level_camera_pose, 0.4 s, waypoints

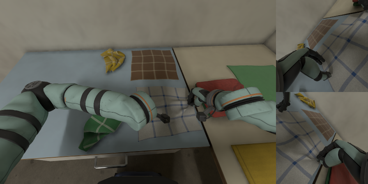R 216 405 228, -1 100 3, -14 -4 99, 0, tips 13 38 102, 18 43 105, 3 43 104. L 11 416 217, 0 100 1, -1 1 -100, 34, tips 12 -16 105, 18 -63 106, 3 -63 105. Base. Head 0 38. Camera 566, 0 82 58, 100 0 0
R554601307499600503486496599000t500500500i500500500m500500500 L503604304500600501499501400034t500500500i500500500m500500500 B500500500 E500500

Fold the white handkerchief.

Rt504526485i498481490m501491495 L503607304500600501499501400040t500503500i500497500m500497500 E501500
